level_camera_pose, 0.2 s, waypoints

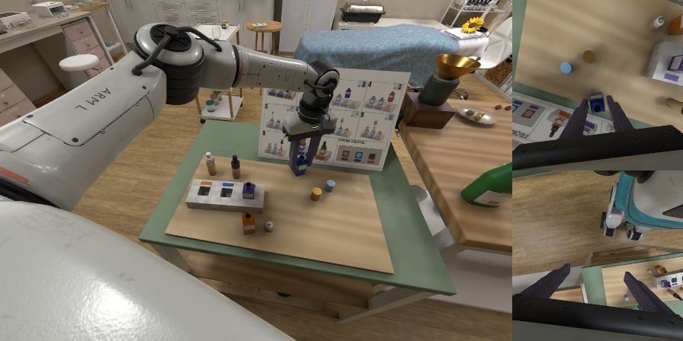R 303 157 23, 0 100 0, -89 0 45, 128. L 138 448 433, 0 100 -1, -96 0 -29, 45. Base. Head 27 48. Camera 505, 0 74 67, 100 0 0
R576539256500600500411500545128 L534612358500600499404500471045 B500500500 E500500

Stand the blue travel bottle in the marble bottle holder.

L534612358500600500405500470007
